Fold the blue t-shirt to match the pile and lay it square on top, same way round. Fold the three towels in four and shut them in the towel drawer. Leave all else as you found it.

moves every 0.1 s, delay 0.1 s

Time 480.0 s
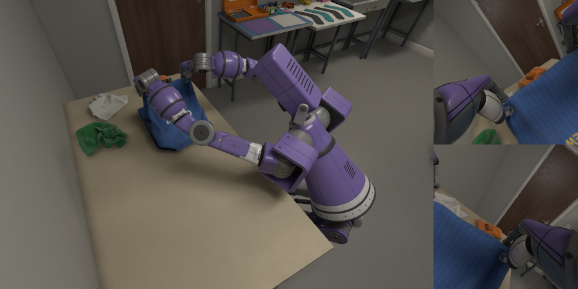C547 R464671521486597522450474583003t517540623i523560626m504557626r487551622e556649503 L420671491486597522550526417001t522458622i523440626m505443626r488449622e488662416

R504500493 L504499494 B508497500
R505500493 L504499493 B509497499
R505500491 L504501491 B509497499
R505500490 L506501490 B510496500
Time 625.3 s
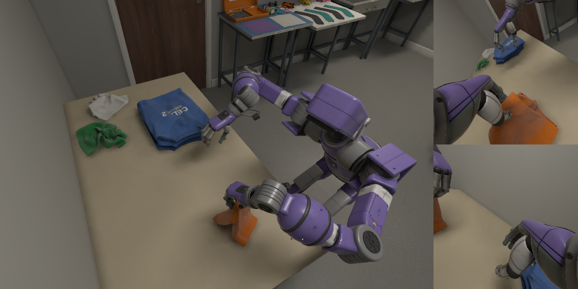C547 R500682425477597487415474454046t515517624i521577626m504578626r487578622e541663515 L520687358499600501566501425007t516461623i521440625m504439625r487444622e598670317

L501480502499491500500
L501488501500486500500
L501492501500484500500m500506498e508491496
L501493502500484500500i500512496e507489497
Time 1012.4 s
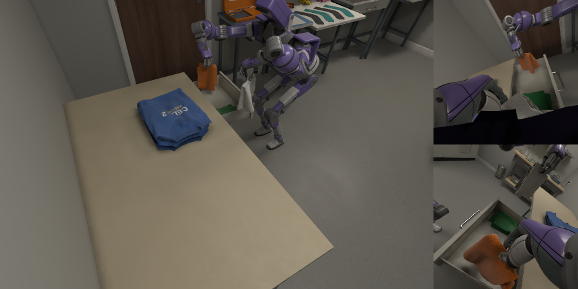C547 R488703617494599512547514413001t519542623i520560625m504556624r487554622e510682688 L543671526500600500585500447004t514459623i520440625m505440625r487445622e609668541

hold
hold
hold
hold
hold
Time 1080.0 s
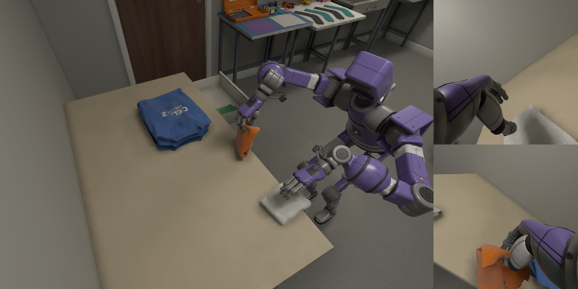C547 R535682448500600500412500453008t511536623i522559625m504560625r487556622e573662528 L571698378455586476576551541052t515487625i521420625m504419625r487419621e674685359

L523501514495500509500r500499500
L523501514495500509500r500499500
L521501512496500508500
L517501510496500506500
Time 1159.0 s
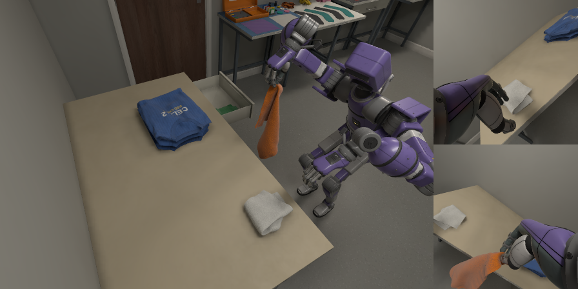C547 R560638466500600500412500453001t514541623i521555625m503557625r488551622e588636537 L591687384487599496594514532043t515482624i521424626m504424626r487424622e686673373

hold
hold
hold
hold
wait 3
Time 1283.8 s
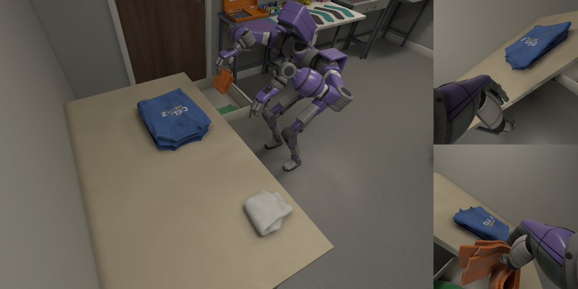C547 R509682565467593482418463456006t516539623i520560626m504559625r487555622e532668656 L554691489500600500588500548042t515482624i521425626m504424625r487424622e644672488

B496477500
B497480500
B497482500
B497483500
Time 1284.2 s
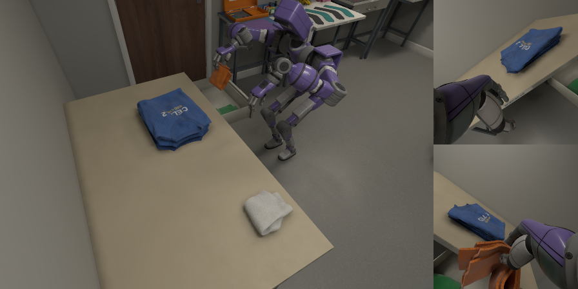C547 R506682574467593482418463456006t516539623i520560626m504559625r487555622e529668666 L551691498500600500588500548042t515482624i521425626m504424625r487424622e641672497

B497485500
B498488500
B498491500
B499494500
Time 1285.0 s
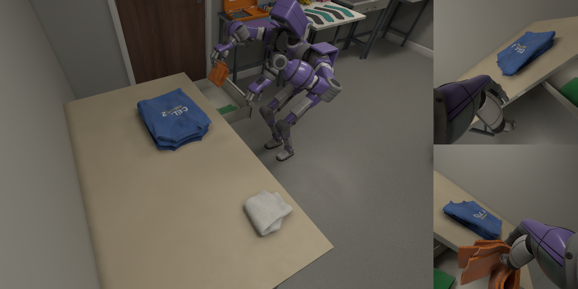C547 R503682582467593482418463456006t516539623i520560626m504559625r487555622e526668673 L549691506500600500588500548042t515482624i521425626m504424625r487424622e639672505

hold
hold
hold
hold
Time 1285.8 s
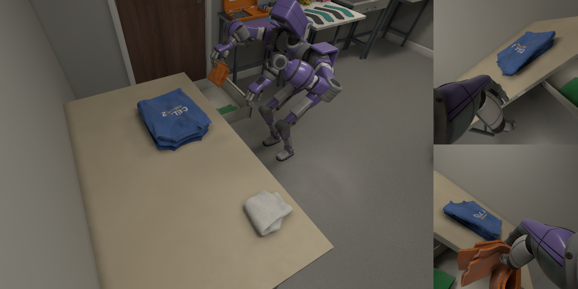C547 R503682582467593482418463456006t516539623i520560626m504559625r487555622e526668673 L549691506500600500588500548042t515482624i521425626m504424625r487424622e639672505

hold
hold
R500500501500498500500
R500500501501496499500
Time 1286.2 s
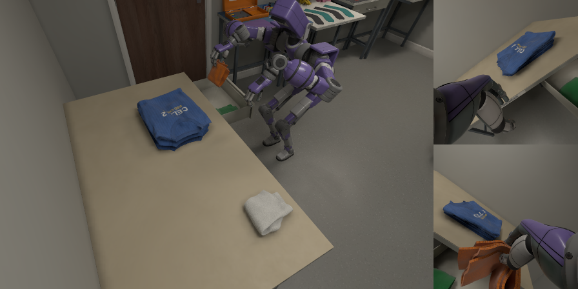C547 R503682582467593482418463456006t516539623i520560626m504559625r487555622e526668673 L549691506500600500588500548042t515482624i521425626m504424625r487424622e639672505

R500500502502494499500
R500500502502492499500
R501501502503489498500
R501502503503487498500
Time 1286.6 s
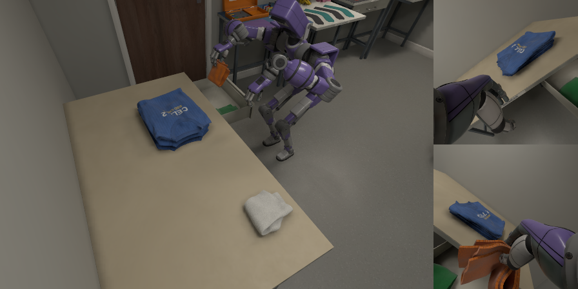C547 R503682582470593482422464449006t517539623i520560626m504559625r487554622e526669676 L549691506500600500588500548042t515482624i521425626m504424625r487424622e639672505

R500502503503486498500
R500503503503486498500
R500503503503487497500
R501504503504486497500
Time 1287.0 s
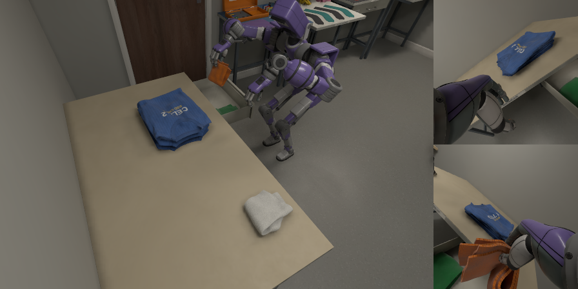C547 R504683583476595481432469433006t517539623i520560626m504559625r487554622e527670681 L549691506500600500588500548042t515482624i521425626m504424625r487424622e639672505

R500505503504486498500
R500505502503486498500
R500505502503487498500e501501505
R501506502503486498500e501501505
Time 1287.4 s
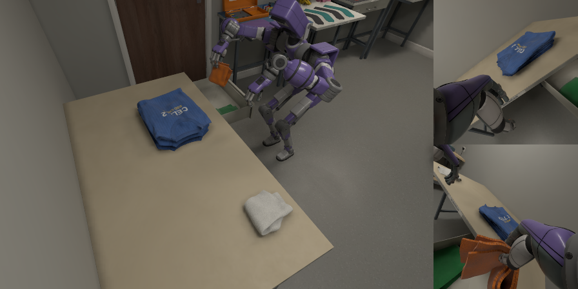C547 R504685584483597482446475420006t518539623i520560626m504559625r487554622e527672683 L549691506500600500588500548042t515482624i521425626m504424625r487424622e639672505

R501507502504486498500e501500504
R501507502504486497500e500503501
R500507502503486497500
R500508501503487498500i500481493
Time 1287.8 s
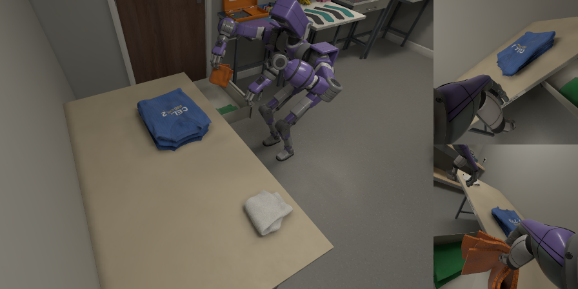C547 R505688585489598484462481409006t518539623i520560626m504559625r488554622e528672685 L549691506500600500588500548042t515482624i521425626m504424625r487424622e639672505

R500507501503487498500
R501508501504486498500m500493497
R501508501504486498500t500525489r500499500
R501508500504486498500
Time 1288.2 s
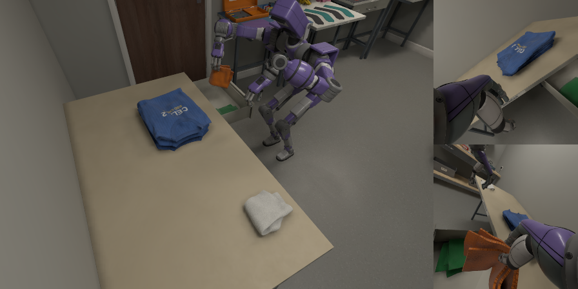C547 R505691586495599487480486403005t519538623i520560626m504558625r488554622e527674683 L549691506500600500588500548042t515482624i521425626m504424625r487424622e639672505

R501508500504486498500m501493497
R501509500504487499500
R501510500504487500500
R501511500505486501500i500481493r500499500
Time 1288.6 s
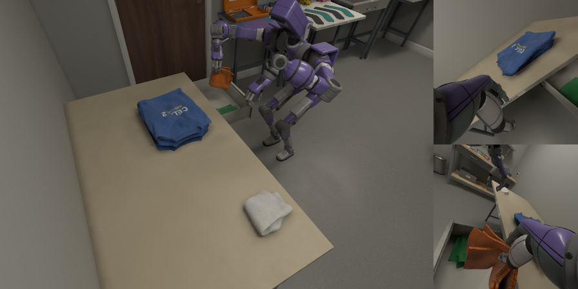C547 R506695586499600492499492400005t519539623i520560626m504558625r488553622e526676679 L549691506500600500588500548042t515482624i521425626m504424625r487424622e639672505

R501512500505486501500
R501513500505487501500
R501515500504487501500t499526488
R502516500504486501500i499481492
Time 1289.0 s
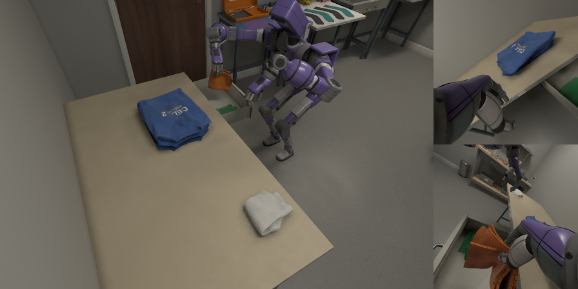C547 R506700587499600498518498402005t520539624i521559626m504558624r488552622e526677674 L549691506500600500588500548042t515482624i521425626m504424625r487424622e639672505

R501516500505486501500e500502489
R501516500505487501500m500493497e499499487
R501514500504488501500
R501512500503490501500
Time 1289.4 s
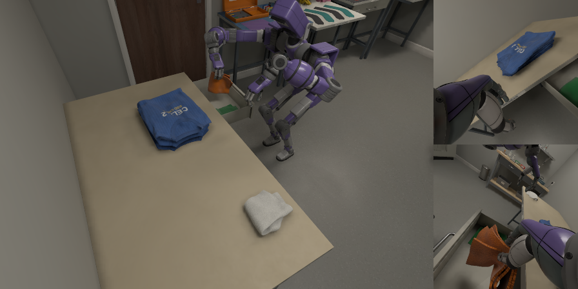C547 R507706587498600504536505407004t520539624i520559626m504557624r488552622e525678670 L549691506500600500588500548042t515482624i521425626m504424625r487424622e639672505

R501509500503493501500
R500507500502495500500
hold
R500501500
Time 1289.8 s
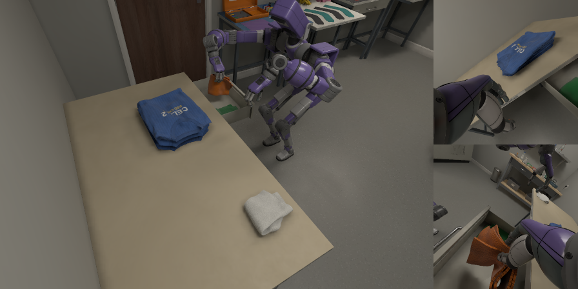C547 R507710587496600508547509412004t521539624i520559626m503557624r488552622e525679666 L549691506500600500588500548042t515482624i521425626m504424625r487424622e639672505

hold
hold
hold
hold
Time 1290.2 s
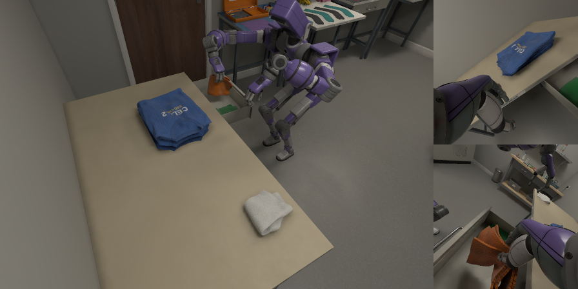C547 R507711587496600508547508412004t521539624i520559626m503557624r488552622e525680666 L549691506500600500588500548042t515482624i521425626m504424625r487424622e639672505

hold
hold
hold
hold
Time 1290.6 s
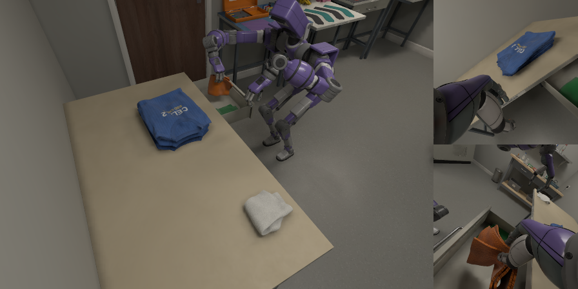C547 R507711587496600507547508412004t521539624i520559626m503557624r488552622e525680666 L549691506500600500588500548042t515482624i521425626m504424625r487424622e639672505

R500500499
R501501498500499500500
R502502495500498500500
R503504493500496500500
R504505490500495500500
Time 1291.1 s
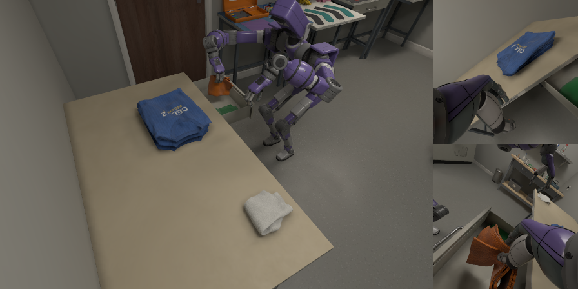C547 R507711586496600507548508413004t521539624i520559626m503557624r488552622e525680665 L549691506500600500588500548042t515482624i521425626m504424625r487424622e639672505

R505507488499494500500
R504509487499493500500
R504512487499492499500
R504514489499491499500
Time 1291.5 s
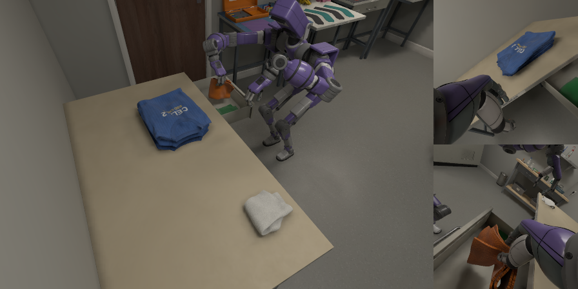C547 R509714581496600506555508417004t521539624i520559626m503557624r488552622e526681660 L549691506500600500588500548042t515482624i521425626m504424625r487424622e639672505

R503516493498492499500
R502517497498494499500
R500518499497497498500
R500517500497499498500
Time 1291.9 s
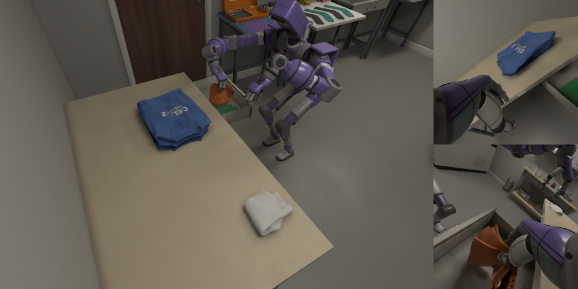C547 R510720578497600504564505423004t521539624i520559626m503557624r488552622e526685656 L549691506500600500588500548042t515482624i521425626m504424625r487424622e639672505

R498517503496500497500
R497516506495500496500
R494513510494500495500
R492511513493500494500e500509513
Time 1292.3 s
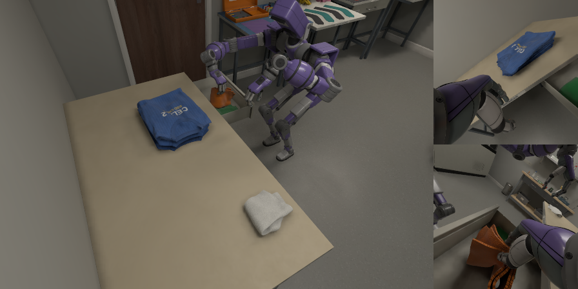C547 R510727579501600498565498424004t521539623i520560626m503557624r488552622e527690658 L549691506500600500588500548042t515482624i521425626m504424625r487424622e639672505

R492510515494501495500i500480492
R492511515494502495500
R492511515494503495500
R491511514494503495500m501493497
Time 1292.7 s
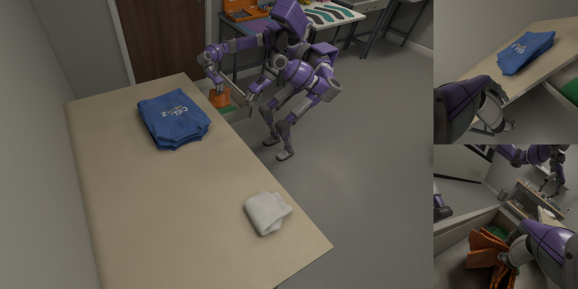C547 R507732584508599489563486423004t521539623i521560626m503557625r488552622e527694664 L549691506500600500588500548042t515482624i521425626m504424625r487424622e639672505

R492512515494503495500
R493512514494503495500
R493512513494503496500
R493513512494502496500
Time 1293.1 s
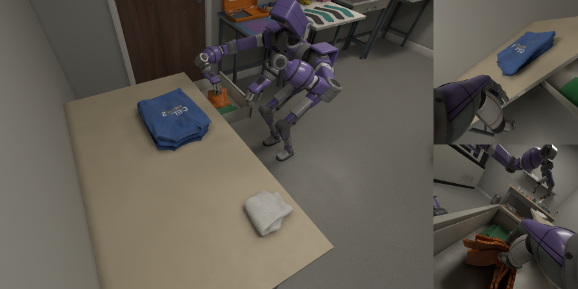C547 R504737590515597480558475422004t521540623i521560626m504557625r488552622e528699670 L549691506500600500588500548042t515482624i521425626m504424625r487424622e639672505

R494513511495502496500
R495510509496502497500
R497508506497502498500
R498506504
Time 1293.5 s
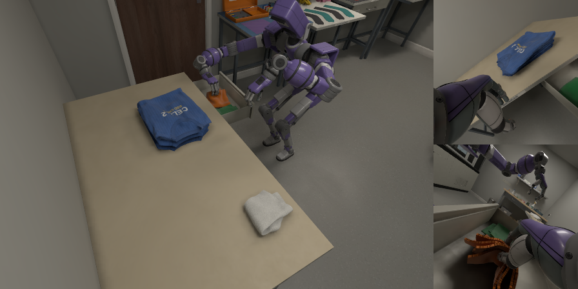C547 R501741594519594472554467423004t521540623i522560626m504557625r488552622e530703673 L549691506500600500588500548042t515482624i521425626m504424625r487424622e639672505

R499503502499501499500
hold
hold
hold
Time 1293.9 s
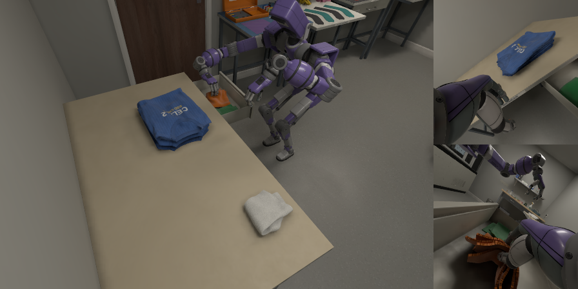C547 R501743595520593470552464423004t521540623i522560626m504557625r488552622e530704673 L549691506500600500588500548042t515482624i521425626m504424625r487424622e639672505

R500502500
R500503501
R501504501499499499500
R502505502
R503506504499500499500
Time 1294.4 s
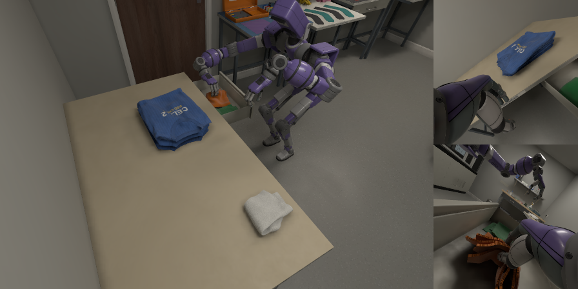C547 R501744595520593470553464423004t521540623i522560626m504557625r488552622e531705673 L549691506500600500588500548042t515482624i521425626m504424625r487424622e639672505

R504506506499500499500
R505504506
R506503506
R505502505
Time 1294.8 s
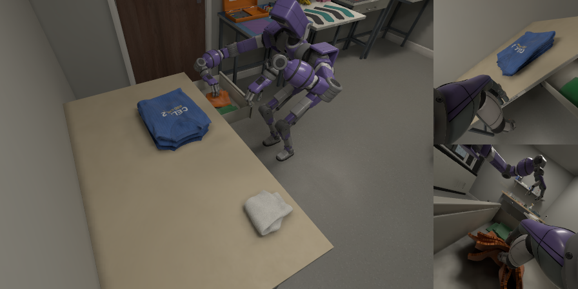C547 R503746597521593469553462424004t521540623i522560626m504557625r488552622e531707676 L549691506500600500588500548042t515482624i521425626m504424625r487424622e639672505

R504501504
R504500504e500497507
R503500503
hold
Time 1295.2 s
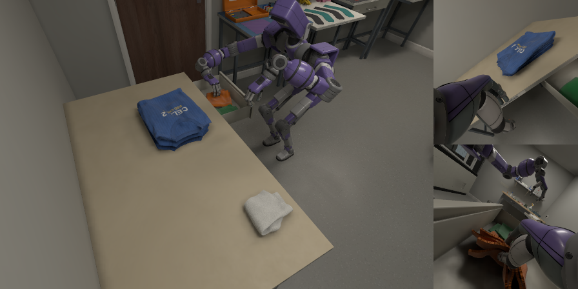C547 R505746599521593469552462424004t521540623i522560626m504557625r488552622e532707679 L549691506500600500588500548042t515482624i521425626m504424625r487424622e639672505

hold
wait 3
Rt497523490i498481493m501493497
Rt497521491i498482493m501494497
Rt497519492i499483494
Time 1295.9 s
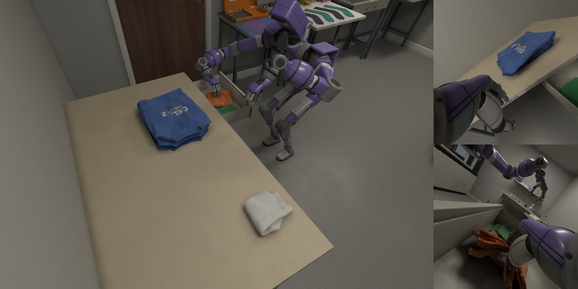C547 R505746599521593469552462424004t521540623i520560626m504557625r488552622e532706680 L549691506500600500588500548042t515482624i521425626m504424625r487424622e639672505

Rt496510496i501488496m500497498r500502500
R500500501t495498500i501497498m500502500r500508500
Rt494494501i501500499m500503500
Rt493492501i500502499m500505501r500508500
R499499501t495493500i500504499m500505500r500506500
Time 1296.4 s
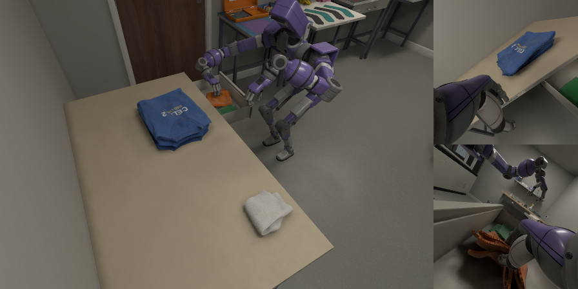C547 R505746599521593469552462424009t520536624i521561626m504559625r488557622e532706680 L549691506500600500588500548042t515482624i521425626m504424625r487424622e639672505

R499499502t497494499i500504499m500505500r500505500
R499499502t498493499i500505500m500504500r500505500
R499499502t500497500m500503500r500504500
R499499502t501497500i500504500m500504500r500505500
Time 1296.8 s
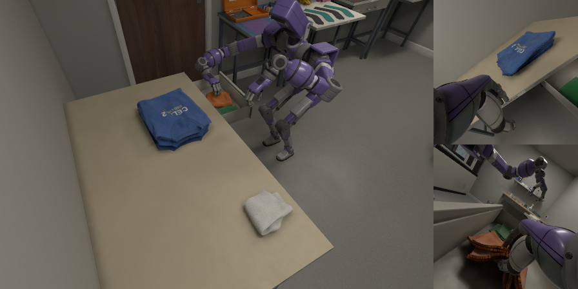C547 R505746600521593469552462424023t514527624i521565625m504565625r488565622e532706680 L549691506500600500588500548042t515482624i521425626m504424625r487424622e639672505

R498499503t502496500i500505500m500506500r500506500
R498499503i500505500r500505500
R498498503501500500500t501496500i500504500m500504500r500504500
R499496503502500501500t500497500i500504500m500504500r500504500
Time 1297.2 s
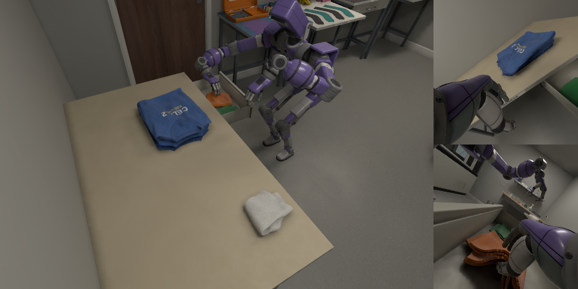C547 R504746601521593469552462424035t515521624i521572625m504572625r487572622e532706680 L549691506500600500588500548042t515482624i521425626m504424625r487424622e639672505

R498493504504500503500t500496500i500504500m500504500r500504500
R497487506505500504500
R496482507506500504500t500497500i500502500m500502500r500502500
R497481507507500504500
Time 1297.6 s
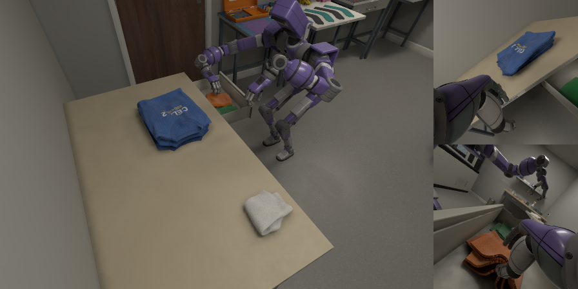C547 R503743603518595473554468422044t515517624i521576625m504576625r487577622e531704682 L549691506500600500588500548042t515482624i521425626m504424625r487424622e639672505

R498480503507501505500
R499479501507502504500
R500478499506503504500
R500479498506503504500
